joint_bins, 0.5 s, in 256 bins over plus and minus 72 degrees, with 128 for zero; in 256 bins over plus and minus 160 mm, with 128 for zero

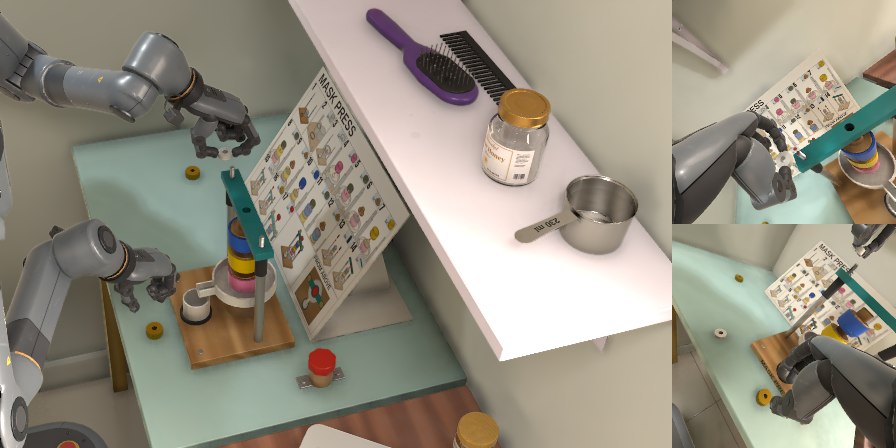R joints -6 43 -68 125 -20 -59 56, 308 -39 81, 0 0 -100, 91 42 0, 29, tips 16 24 123, 26 70 125, 6 69 124, -13 40 67. L joints 16 28 -45 130 1 -98 58, 471 77 261, 0 1 -100, -100 -5 0, 9, tips 17 -28 108, 25 -64 108, 6 -44 68, -13 -41 61. Torso joints 762. Base. Camera 139 -1202 1350, 29 67 -68, 94 -32 8

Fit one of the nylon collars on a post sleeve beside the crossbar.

128 128 128 128 128 128 128 76 128 128 128 128 128 128 128 128 128 128 128 128 131 126 126 123 129 131 127 18 128 128 128 128 128 128 128 128 128 128 128 128 128 128 128 128
